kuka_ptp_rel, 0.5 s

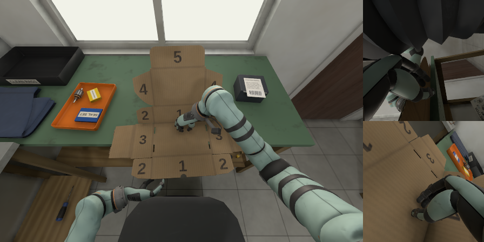R joints 43 18 -27 108 89 -111 1, 446 -15 776, 7 -4 -100, 1 100 -4, 13, tips 13 26 105, 18 52 105, 3 52 105. L joints -28 14 -11 131 107 -68 -123, 264 84 740, 74 -49 -46, 35 86 -36, 13, tips 12 -27 105, 17 -52 106, 3 -52 105. Torso joints 163. Base. Head 0 45. Camera 188 0 1261, 52 0 -85, 0 -100 0

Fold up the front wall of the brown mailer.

R: PTP_REL {A1 -0.17, A2 -0.10, A3 0.04, A4 -0.29, A5 -0.17, A6 0.18, A7 -0.40}
R: GRIP(17.1)
L: PTP_REL {A1 8.61, A2 7.71, A3 1.50, A4 6.93, A5 1.29, A6 0.43, A7 21.70}
L: GRIP(13.3)
SET_torso({t1 0.9})
